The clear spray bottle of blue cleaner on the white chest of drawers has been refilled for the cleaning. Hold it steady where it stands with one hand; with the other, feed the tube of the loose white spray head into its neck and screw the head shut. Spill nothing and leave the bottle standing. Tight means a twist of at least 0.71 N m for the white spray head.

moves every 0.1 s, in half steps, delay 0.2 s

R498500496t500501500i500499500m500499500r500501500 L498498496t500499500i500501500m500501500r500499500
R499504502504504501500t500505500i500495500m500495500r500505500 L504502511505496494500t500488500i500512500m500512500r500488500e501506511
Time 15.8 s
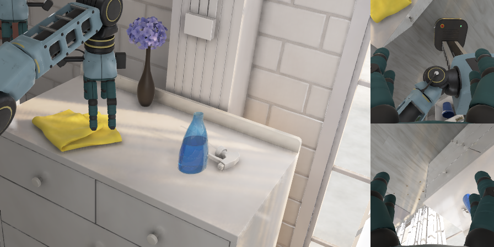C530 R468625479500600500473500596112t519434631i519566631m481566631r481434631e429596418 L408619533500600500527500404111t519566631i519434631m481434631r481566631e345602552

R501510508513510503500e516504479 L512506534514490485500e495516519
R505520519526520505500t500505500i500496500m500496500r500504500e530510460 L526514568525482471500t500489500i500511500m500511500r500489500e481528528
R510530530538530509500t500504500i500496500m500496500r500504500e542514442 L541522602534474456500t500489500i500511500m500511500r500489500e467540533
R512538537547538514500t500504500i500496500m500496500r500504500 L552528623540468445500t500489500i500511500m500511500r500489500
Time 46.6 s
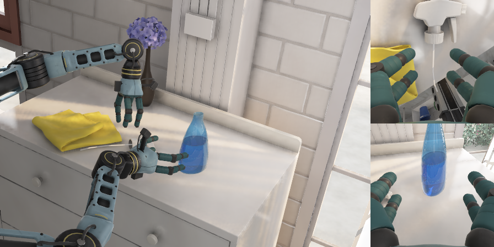C530 R506688535564522574576500435096t519444631i519556631m481556631r481444631e465675418 L473691579499595470544473414041t519530630i519472630m481472630r481528630e401655578

R547522544e469526564 L507546480502502504500
R547520544e468514568 L506542482
R543518543e467502573 L502538484
R540516543 L498534486502500501500
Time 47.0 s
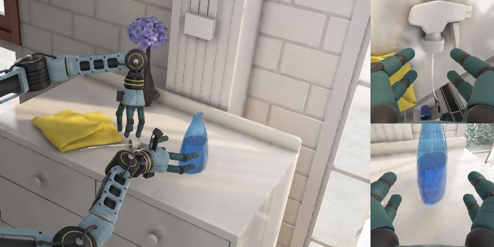C530 R514691543563522574576500435096t519444631i519556631m481556631r481444631e461681426 L475699577496596471543475413047t519532631i519469631m481469631r481531631e402656578

R536514542 L497530488
R531512539 L499526489
R525508529 L499520492
R515504519 L498514493
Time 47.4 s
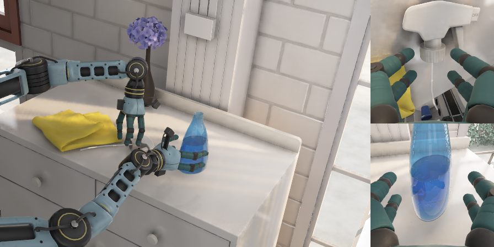C530 R521695551563522575576500436096t519444631i519556631m481556631r481444631e455680438 L475705575496596471543476413047t519532631i519468631m481469631r481532631e402658577

hold
hold
R498496496
hold
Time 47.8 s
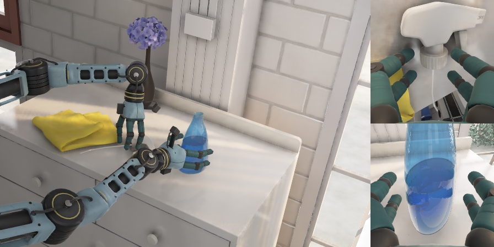C530 R524696555563522575576500436096t519444631i519556631m481556631r481444631e450675447 L475707574496596471543476413047t519532631i519468631m481469631r481532631e402660578

L500498497
hold
hold
R496498495
hold
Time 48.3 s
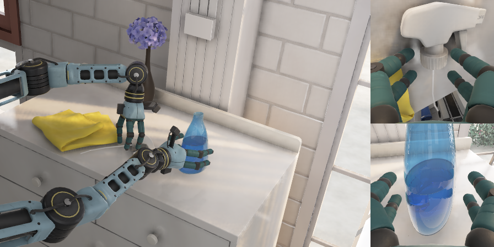C530 R525696555563522574576500435096t519444631i519556631m481556631r481444631e450675448 L475707574496596471543476413047t519532631i519468631m481469631r481532631e402660577

Lt500483500i500509501m500490500r500510500
Lt500484501
Lt500484500i500509501
Lt500483498i500510500
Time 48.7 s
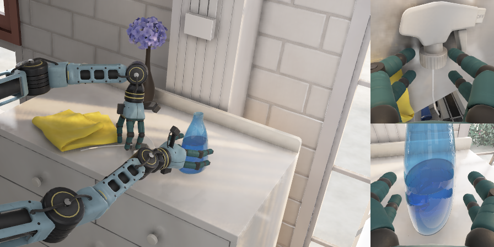C530 R525696555563522574576500435096t519444631i519556631m481556631r481444631e450675448 L475707574496596471543476413036t519524632i519471631m481465631r481535631e402660577

Lt500481496i500512499
Li500514498
Lt500487496i500517497
Li500519496
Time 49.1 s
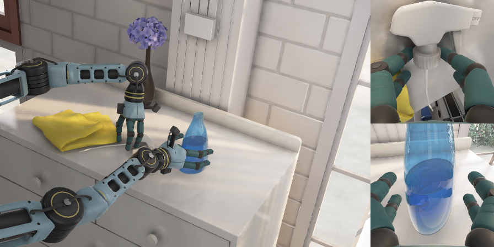C530 R525696554563522574576500435096t519444631i519556631m481556631r481444631e450675448 L475707574496596471543476413030t519516633i519469634m481459631r481541631e402659577

Li500520496
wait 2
Rt500505500i500494500m500495500r500506500 L497488498
L500470497498500499500
Rt500505500m500495500 L505442496495504494500
